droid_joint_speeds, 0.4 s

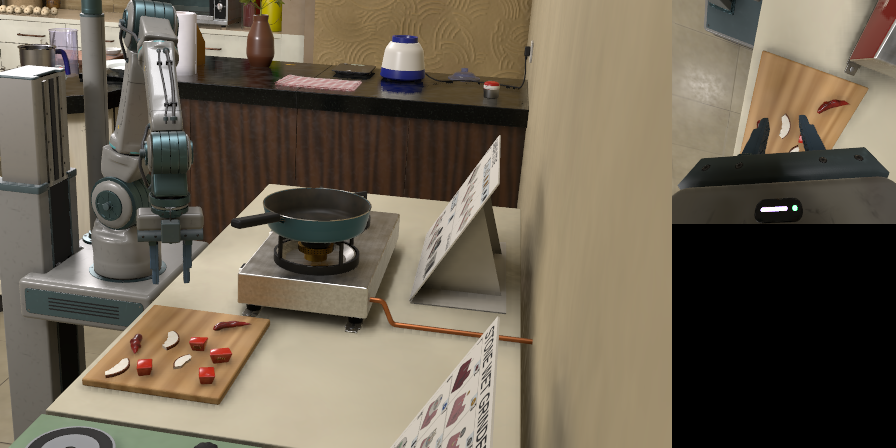R joints 11 10 -47 119 9 55 3, 292 -314 114, 0 0 -100, 91 41 0, 42. Torso joints 389. Base. Camera 862 -1668 719, -19 93 -32, 98 22 4

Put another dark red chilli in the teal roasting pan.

[0.51, 0.53, 0.01, -0.23, 0.51, -0.08, -0.57, 0.62, 0.001, 0.000, 0.000, 0.000]
